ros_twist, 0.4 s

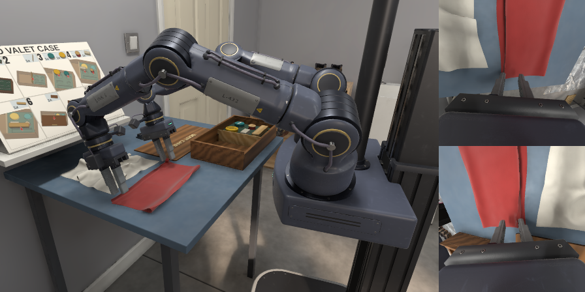R 545 5 37, -34 5 -94, 94 -10 -34, 28. L 570 239 38, -33 6 -94, -94 10 34, 28. Base. Camera 106 796 451, 28 -88 -39, -95 -31 1

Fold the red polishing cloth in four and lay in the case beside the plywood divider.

right_twist: {linear: {x: -0.024, y: 0.069, z: 0.075}, angular: {x: -0.16, y: -0.13, z: -0.85}}
right_gripper: {position: 0.060}
left_twist: {linear: {x: 0.042, y: 0.095, z: 0.093}, angular: {x: -0.09, y: -0.60, z: 0.00}}
left_gripper: {position: 0.040}
cmd_vel: {linear: {x: 0.000, y: 0.000}, angular: {z: 0.000}}
